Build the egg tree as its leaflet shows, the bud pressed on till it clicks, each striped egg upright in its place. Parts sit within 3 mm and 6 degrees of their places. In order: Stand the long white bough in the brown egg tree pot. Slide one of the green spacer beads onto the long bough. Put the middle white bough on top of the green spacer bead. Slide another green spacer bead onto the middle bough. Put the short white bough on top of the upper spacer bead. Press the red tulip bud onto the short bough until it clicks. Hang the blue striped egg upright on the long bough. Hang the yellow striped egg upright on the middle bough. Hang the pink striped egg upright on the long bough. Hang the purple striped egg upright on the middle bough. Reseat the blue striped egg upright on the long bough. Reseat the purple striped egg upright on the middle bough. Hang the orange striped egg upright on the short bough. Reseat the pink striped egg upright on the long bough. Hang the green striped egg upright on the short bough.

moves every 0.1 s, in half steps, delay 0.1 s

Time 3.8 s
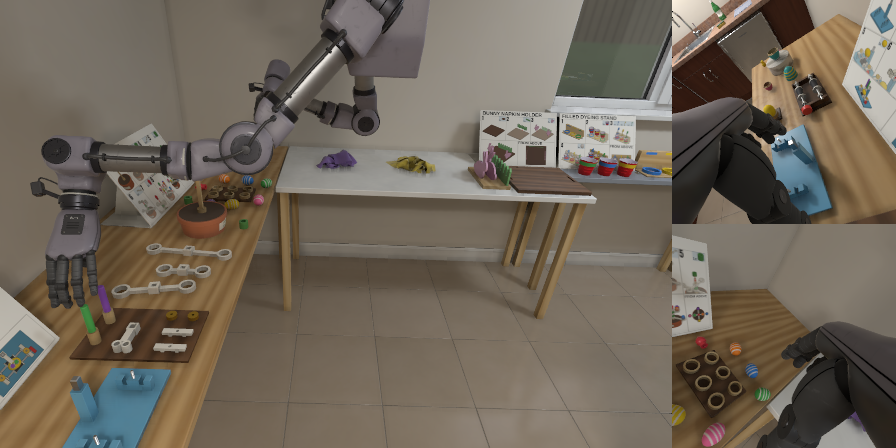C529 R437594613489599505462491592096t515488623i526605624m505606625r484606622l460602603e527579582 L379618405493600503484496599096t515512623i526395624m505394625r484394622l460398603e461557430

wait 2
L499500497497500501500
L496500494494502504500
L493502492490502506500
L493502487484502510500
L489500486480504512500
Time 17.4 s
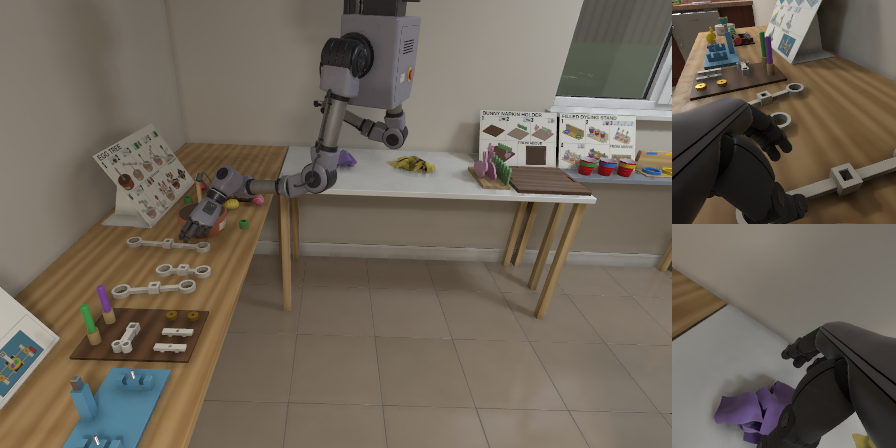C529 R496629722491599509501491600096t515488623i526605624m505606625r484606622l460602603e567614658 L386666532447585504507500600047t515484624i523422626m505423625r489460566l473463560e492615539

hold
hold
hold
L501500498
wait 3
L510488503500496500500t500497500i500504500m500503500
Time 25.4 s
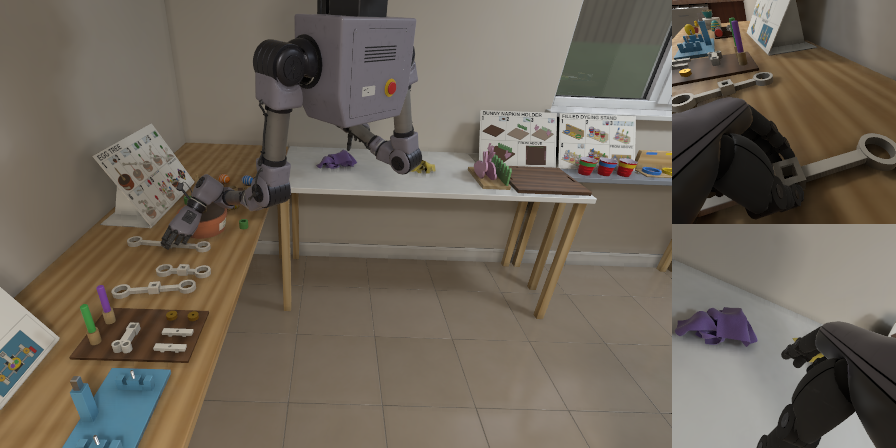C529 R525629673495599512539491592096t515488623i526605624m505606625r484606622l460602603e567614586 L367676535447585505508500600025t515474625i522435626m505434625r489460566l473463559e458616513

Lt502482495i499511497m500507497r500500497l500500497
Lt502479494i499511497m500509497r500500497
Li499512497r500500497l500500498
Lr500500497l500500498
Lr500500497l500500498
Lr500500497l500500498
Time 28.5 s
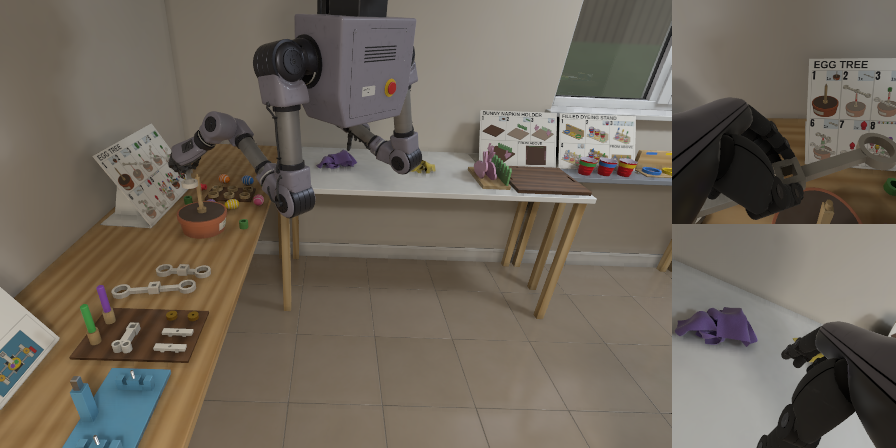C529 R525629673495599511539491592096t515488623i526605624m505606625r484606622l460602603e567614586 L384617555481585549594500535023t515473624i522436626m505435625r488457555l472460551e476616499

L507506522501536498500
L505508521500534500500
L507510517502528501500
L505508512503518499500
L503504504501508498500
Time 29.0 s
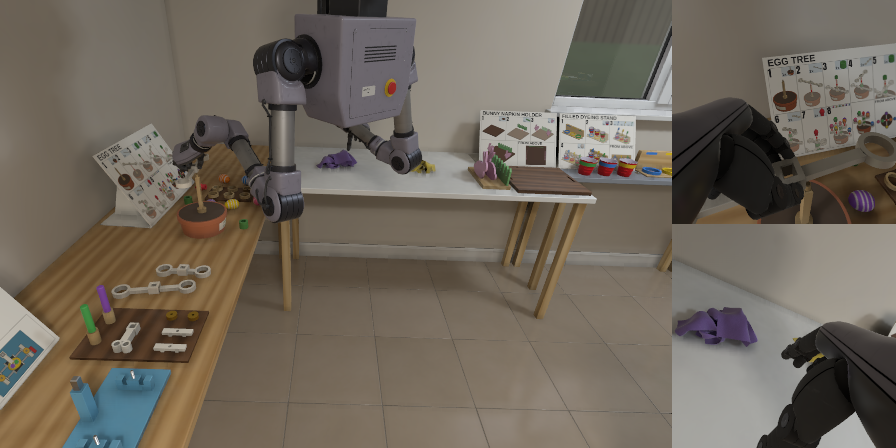C529 R525629673495599511539491592096t515488623i526605624m505606625r484606622l460602603e567614586 L387618561498585553600500502023t516473624i522435625m505435625r488457555l472460551e469615489

hold
L500500500
hold
L499500502t501480494
L498502508
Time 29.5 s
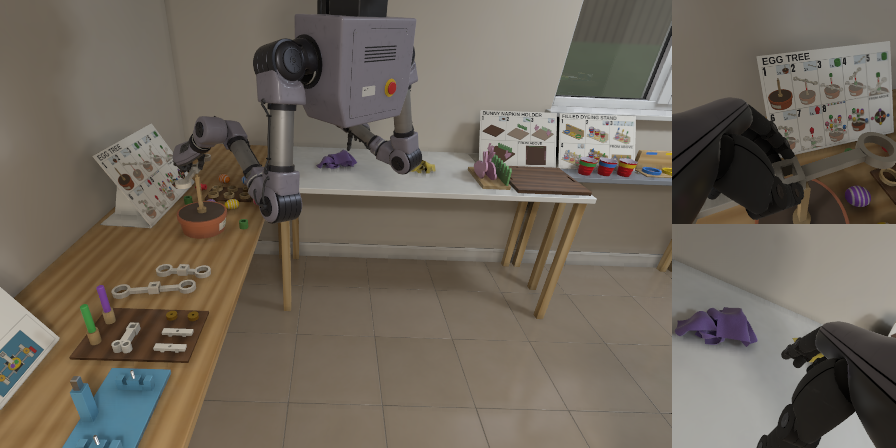C529 R525629673495599512539491592096t515488623i526605624m505606625r484606622l460602603e567614586 L387619561500585553600500500023t516473624i522435625m505435625r488457555l472460551e468614487

L498506517499502502500
L497510523
L497514523
L498518517502502501500
L500520509
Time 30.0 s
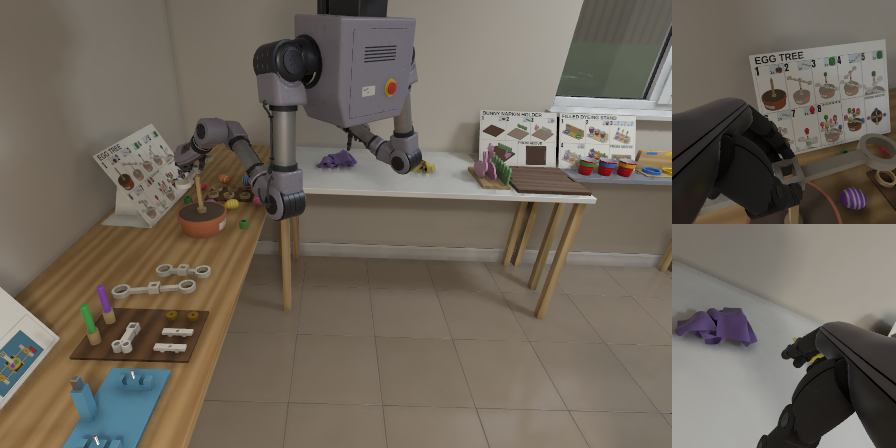C529 R525629673495599512539491592096t515488623i526605624m505606625r484606622l460602603e567614586 L386621566500585553600501499023t514473624i522436625m505435625r488457555l472460551e470615494

L501520503
L500518500
L500518500
L500518500
L500520500
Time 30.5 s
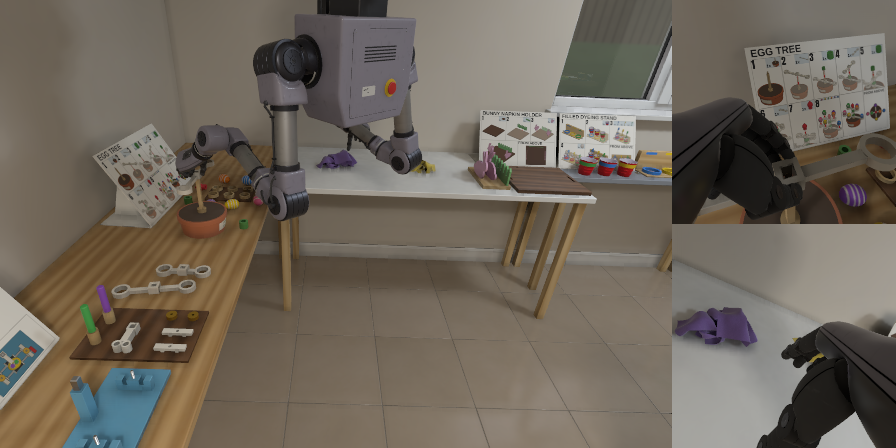C529 R525629673495599512539491592096t515488623i526605624m505606625r484606622l460602603e567614586 L386626567500585553600501498023t514473624i522436625m505435625r488457555l472460551e472615494

L500526500
L500534500
L500542500
L500548500
L500550500
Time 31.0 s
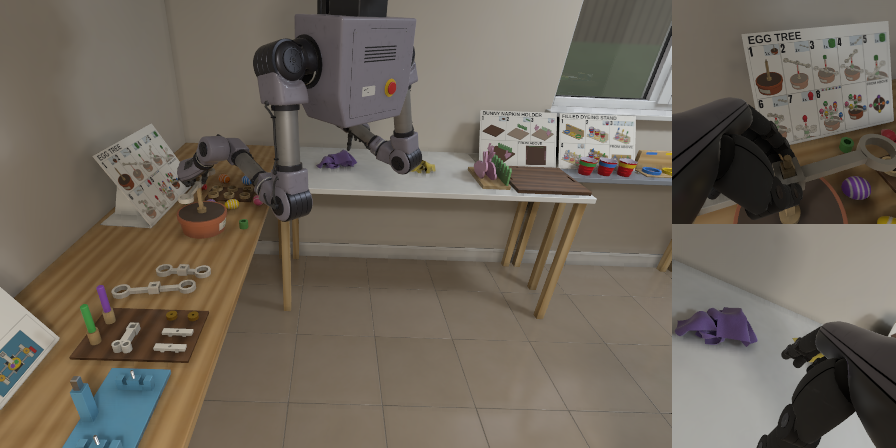C529 R525629673495599512539491592096t515488623i526605624m505606625r484606622l460602603e567614586 L386635567500585553600501498023t514473624i522436625m505435625r488457555l472460551e474615492

L500550500
L500550500
L500550500
L500548500
L500542500t504480494
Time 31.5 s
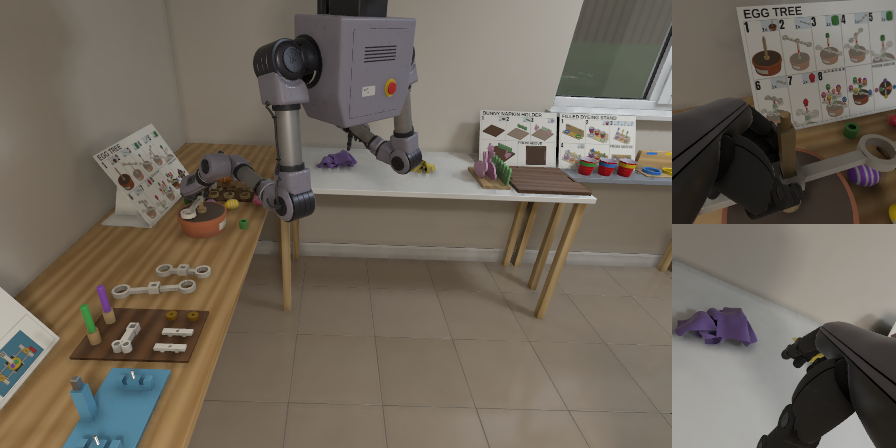C529 R525629673495599512539491592096t515488623i526605624m505606625r484606622l460602603e567614586 L386649567500585553600501498023t514473624i522436625m505435625r488457555l472460551e476615491

L500534500
L500526500
L500514500
L500506500
hold
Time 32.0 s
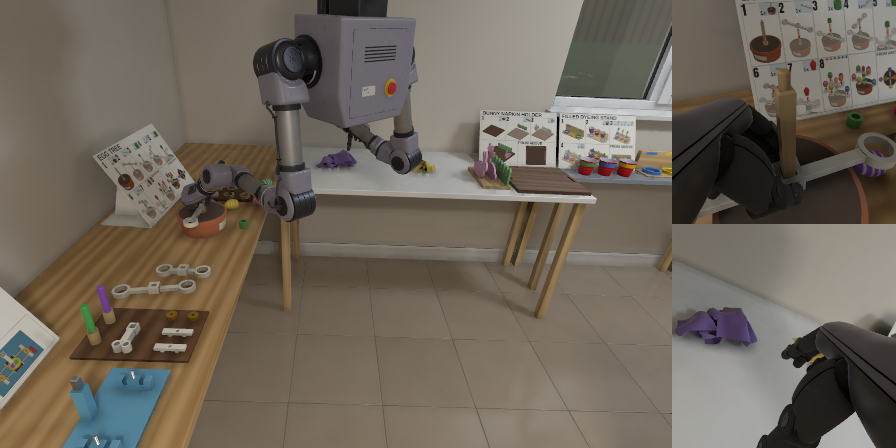C529 R525629673495599512539491592096t515488623i526605624m505606625r484606622l460602603e567614586 L386656567500584554600501498023t516473624i522435625m505435625r488457555l472460551e477615492

hold
Lt501490498i500506499m500504499
Lt499500500i500501500m500501500
Lt500501500i500499500m500499500
hold
Lt500500499i500499500m500499500
Lt500501500i500499500m500499500
Lt500505500i501495500m500495500r500500501
Lt500507500i501492500m500492500r500502505l500501504
Lt500505500r500501505
Lt500502500r500501505l500501505
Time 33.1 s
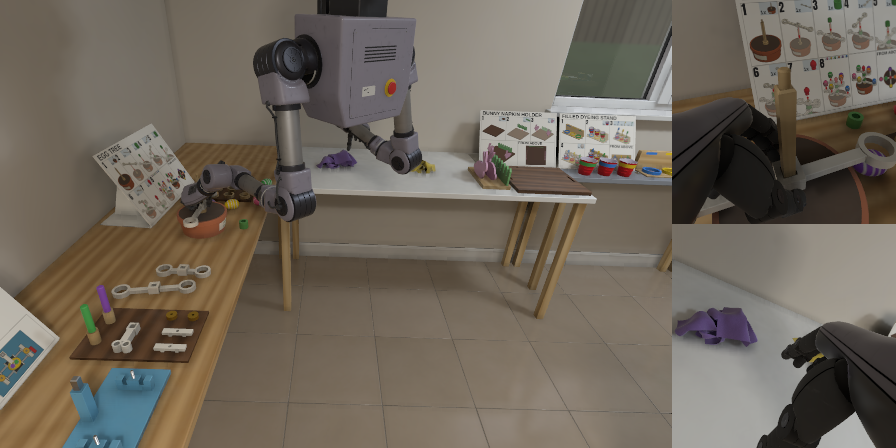C529 R525629673495599512539491592096t515488623i526605624m505606625r484606622l460602603e567614586 L386656567500585553600501498038t515481624i523427626m505428625r488458558l472461553e477615492

Lr500501505l500501504
Lr500501505l500501504
L499498497r500501504
L500492496
L499480488
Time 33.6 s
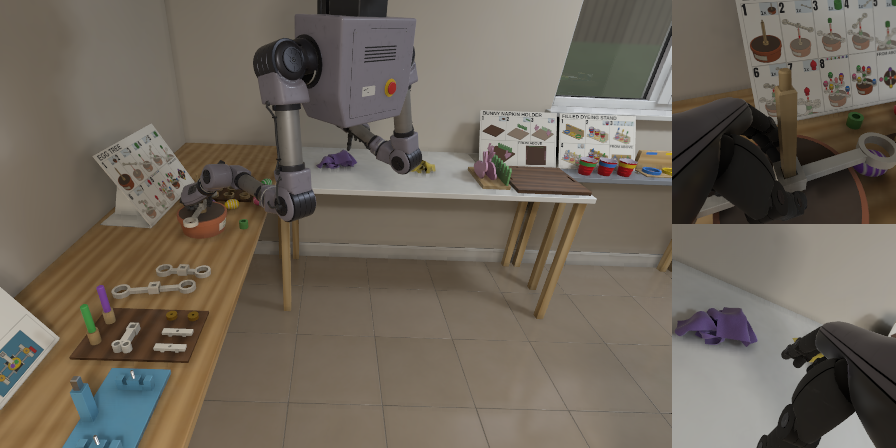C529 R525629673495599512539491592096t515488623i526605624m505606625r484606622l460602603e567614586 L386655566500584553600501498041t515482624i523425626m505426625r489460566l473462559e477615491

L501468480
L505460469498496499500t500503500i500497500m500496500
L515458458498490499500t500505500i500495500m500495500
L527466446500484500500
L541480438500478500500m500498500
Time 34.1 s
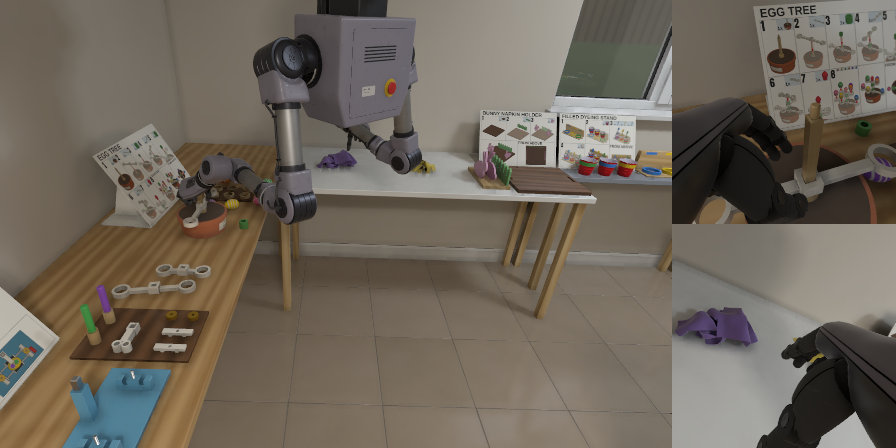C529 R525629673495599511539491592096t515488623i526605624m505606625r484606622l460602603e567614586 L388646559498585553600501503048t515485624i523422626m505421625r489460566l473462559e478613484

L550496431500472500500
L557510428500466500500
L559524427500464500500
L559536429501466498500
L558546431501466498500
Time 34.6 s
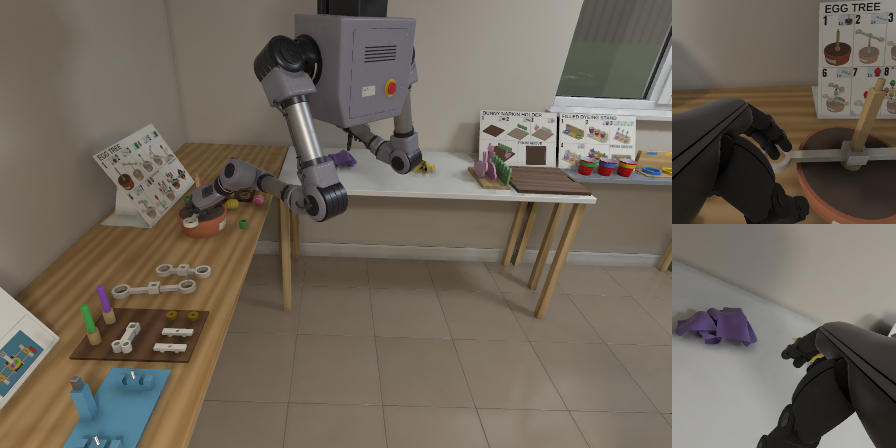C529 R525629673495599511539491592096t515488623i526605624m505606625r484606622l460602603e567614586 L402648540483585550595501531051t515486624i523421626m505420625r489460566l473462559e497605476

L554552433500468500500
L552556437500470500500
L543552446500474500500
L535546457500480500500
L524536470500484500500
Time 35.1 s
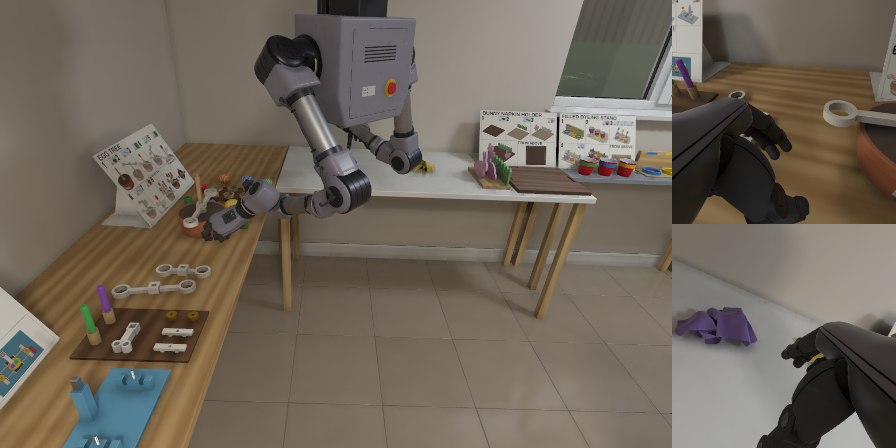C529 R525629673495599511539491592096t515488623i526605624m505606625r484606622l460602603e567614586 L415661523470585544583500555051t515486624i523421626m505420625r489460566l473462559e511595470

L514522480
L505508494500496500500
L501502498
hold
hold
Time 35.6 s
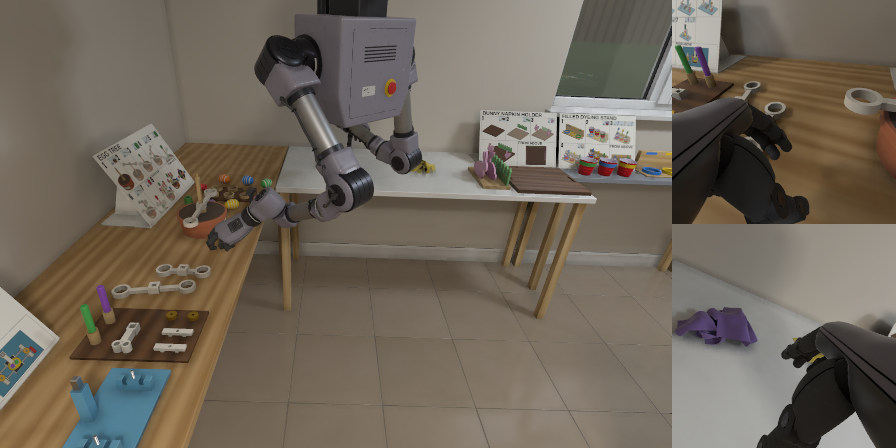C529 R525629673495599512539491592096t515488623i526605624m505606625r484606622l460602603e567614586 L417665520468585542580501560051t515486624i523421626m505420625r489460566l473462559e512594469

B502497502
B506491507
B512483514
B518474521
B525465528
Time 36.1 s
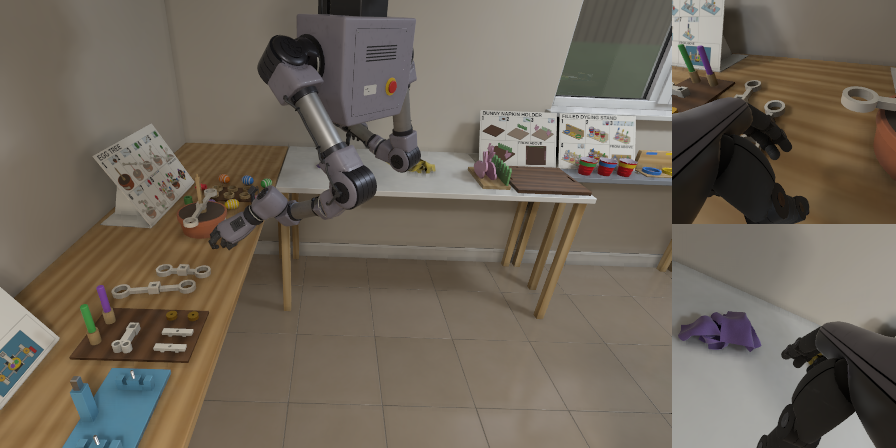C529 R523629679495599511536491593096t515488623i526605624m505606625r484606622l460602603e566614592 L419665522467585541578501562051t515486624i523421626m505420625r489460566l473462559e514594473

B531458534
B535453539
B538449543
B540446545
B541445546
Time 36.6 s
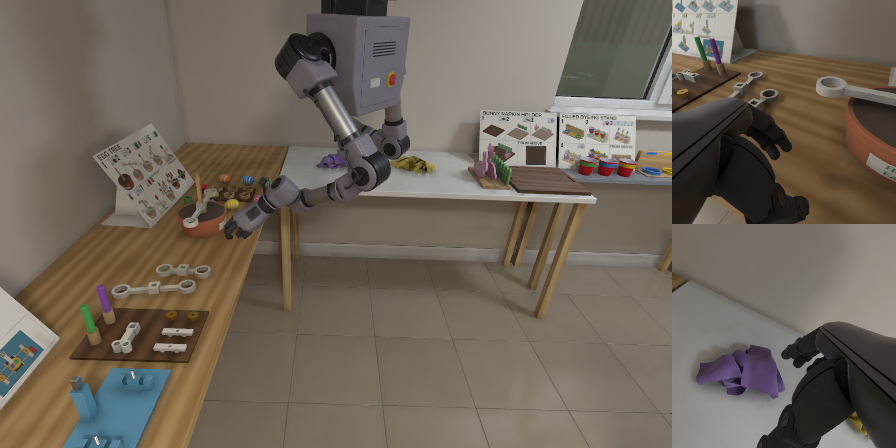C529 R507629708494599511523491597096t515488623i526605624m505606625r484606622l460602603e563614625 L426665539462585536569500572051t515486624i523421626m505420625r489460566l473462559e526594501

B540446545
L498500499500500500500 B539448543
B536451540
B532457536
B527463531
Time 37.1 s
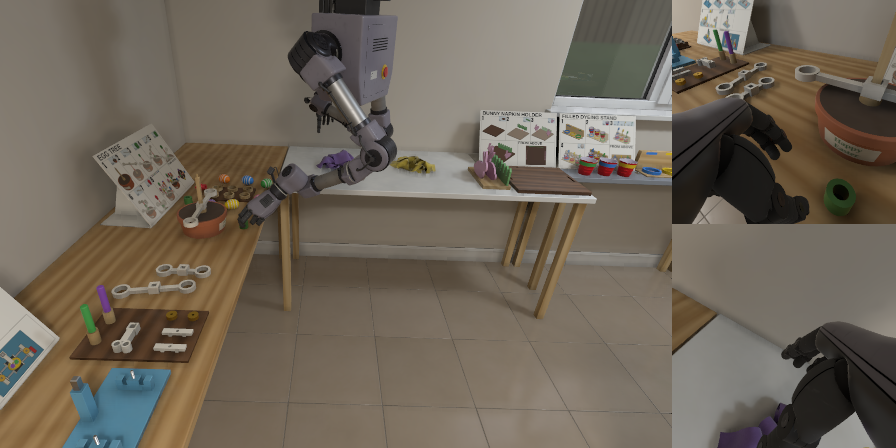C529 R485629739492599510508491599096t515488623i526605624m505606625r484606622l460602603e552614666 L431665560456585530557500582051t515486624i523421626m505420625r489460566l473462559e536594538

B520472523
B514479517
B508488510
hold
hold
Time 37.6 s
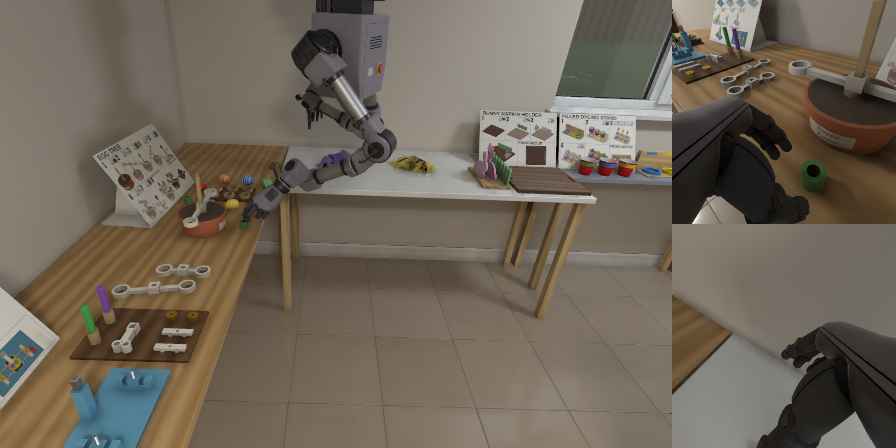C529 R473629751491599509501491600096t515488623i526605624m505606625r484606622l460602603e545614686 L432665569454585527551500586051t515486624i523421626m505420625r489460566l473462559e539594557

hold
hold
hold
hold
L501500498
L502500496
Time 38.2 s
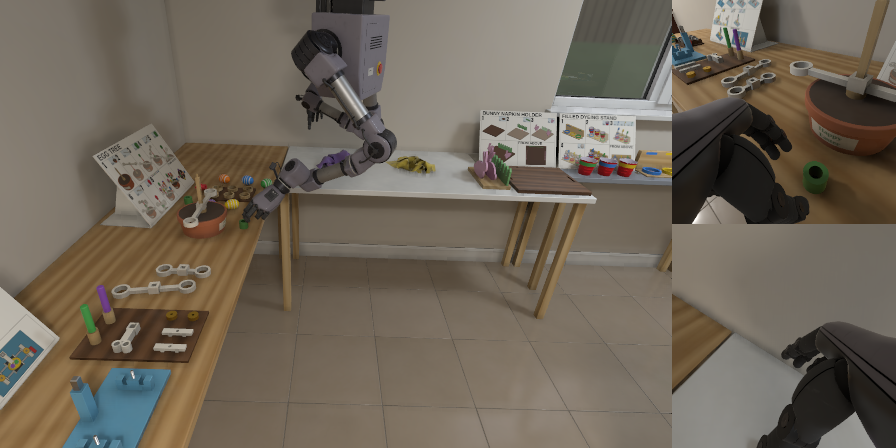C529 R474629750491599509501491600096t515488623i526605624m505606625r484606622l460602603e545614686 L432665568454585527551500586051t515486624i523421626m505420625r489460566l473462559e539594557

L503500495
hold
L501500498
hold
hold
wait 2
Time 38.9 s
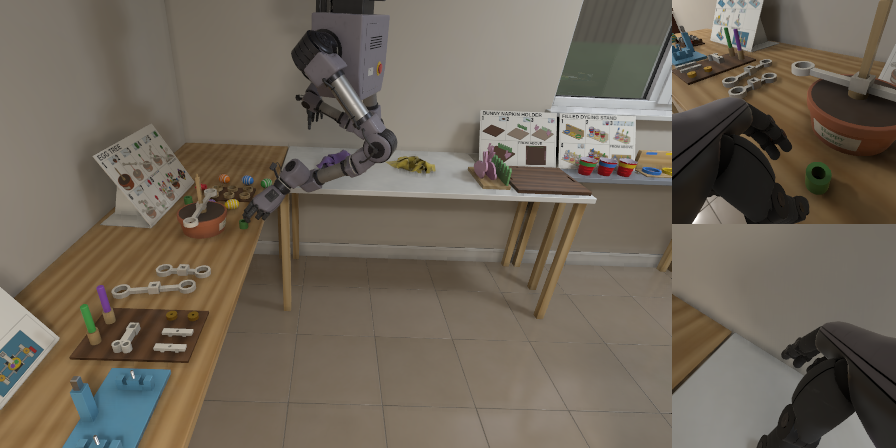C529 R474629751491599509501491600096t515488623i526605624m505606625r484606622l460602603e545614686 L433665567454585527551500586051t515486624i523421626m505420625r489460566l473462559e539594555

L487508503
L476518508
L466526514
L466532514
L469534513
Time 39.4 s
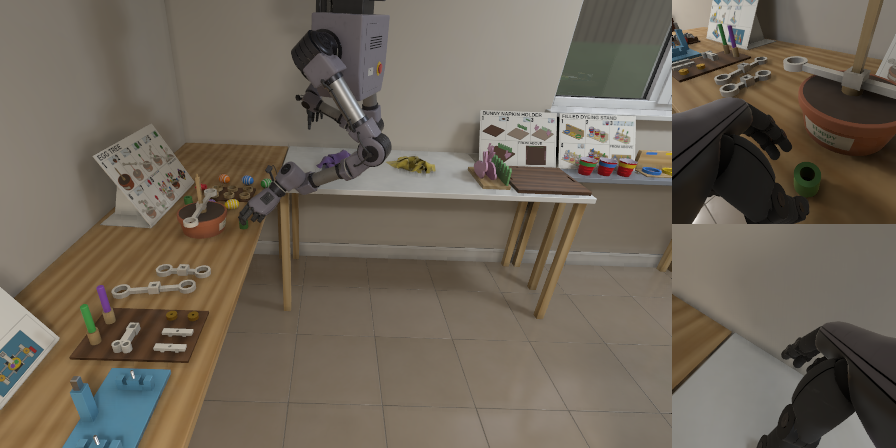C529 R474629751491599509501491600096t515488623i526605624m505606625r484606622l460602603e545614686 L427669569454585527551500586051t515486624i523421626m505420625r489460566l473462559e535597557

L477530511
L487524507
L494514504
L497506501
hold
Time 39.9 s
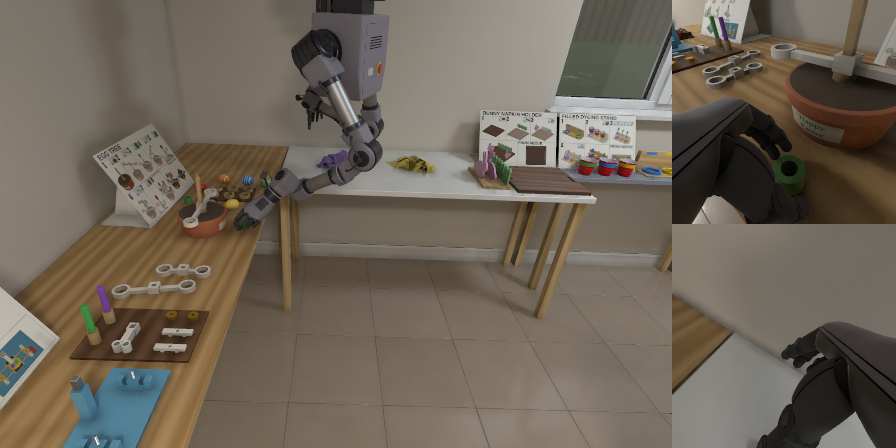C529 R474629751491599509501491600096t515488623i526605624m505606625r484606622l460602603e545614686 L423675571454585527551500586051t515486624i523421626m505420625r489460566l473462559e528602558

hold
Lt500497500i500502500m500502500
Lt500494500i499505500m500505500
Li499505500m500505500
Lt500496500i499506500m500505500
Lt500496500i499507500m500505500
Li499507499m500505500
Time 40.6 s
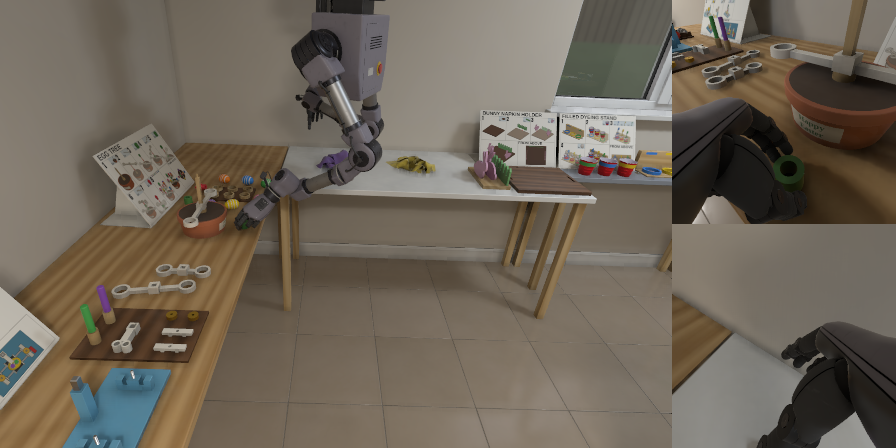C529 R474629751491599509501491600096t515488623i526605624m505606625r484606622l460602603e545614686 L423675571454585527551500586040t515481624i523426626m505426625r489460566l473462559e528602558

Lt500496500i499507499m500505500
Lt500496500i499506500m500505500
Lt500496500m500505500
Lt500501500i500499500m500505500
Lt500498500i500503500m500501500
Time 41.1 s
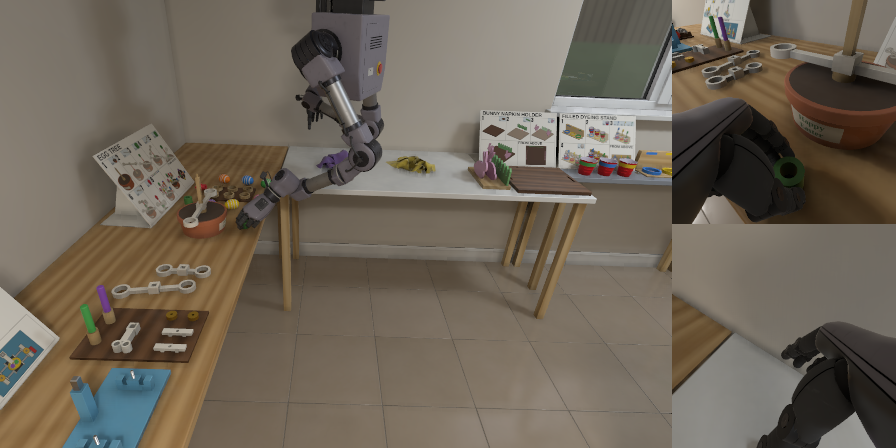C529 R474629751491599509501491600096t515488623i526605624m505606625r484606622l460602603e545614686 L423675571454585527551500586029t515477625i522434626m505433625r489460566l473462559e528602558

Lt500492499i500506499m500502499r500500499
Lt501485497i499508498m500504498r500500497l500500497
Lt501483496i499509497m500506497
Lr500500497
Lt501483496i499510497m500507498r500500497l500500498
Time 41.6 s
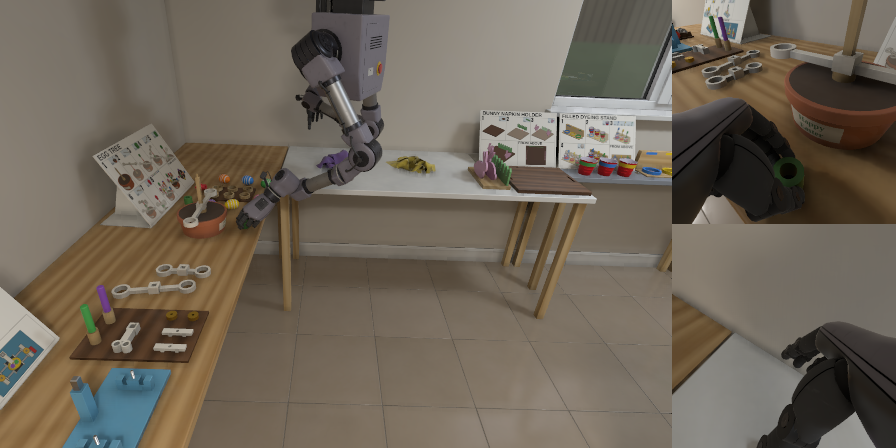C529 R474629751491599509501491600096t515488623i526605624m505606625r484606622l460602603e545614686 L423675571454585527551500586026t515476625i522436626m505435625r489460563l473462557e528602559

Ll500500498
Lt502484496r500500497l500500498
hold
Lr500499497l500499498
L500492500
L500482500
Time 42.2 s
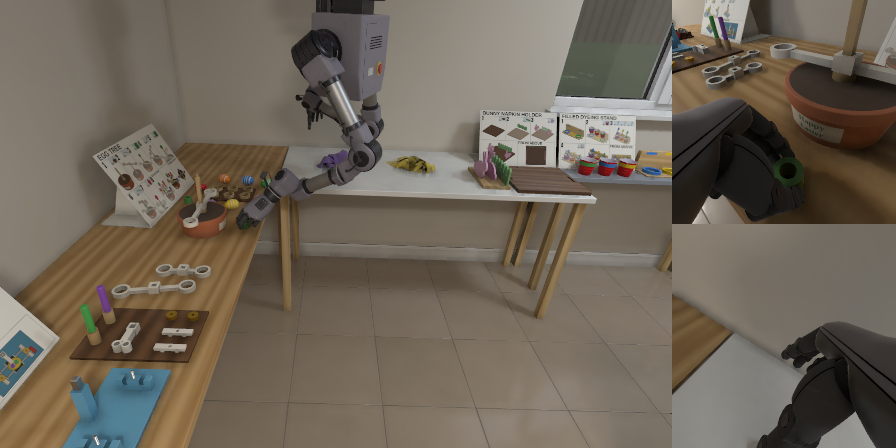C529 R474629751491599509501491600096t515488623i526605624m505606625r484606622l460602603e545614686 L423675571454585527551500586026t515476624i522436626m505435625r489460559l473462554e528602559

L501466498500498500500r500499499l500499498
L499450497
L490432497499496502500
L478418495496492503500r500499499
L464408495496488504500
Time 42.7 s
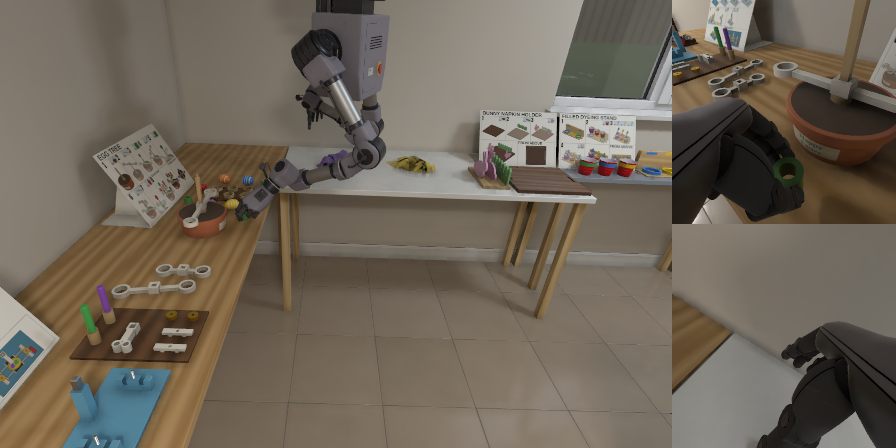C529 R474629751491599509501491600096t515488623i526605624m505606625r484606622l460602603e545614686 L422665570454585526550501587026t515476624i522436626m505435625r488458557l472460551e532600560

L454406494496486504500
L447402493494484504500
L445404494494482504500
L445406494496478504500
L443406493496474504500
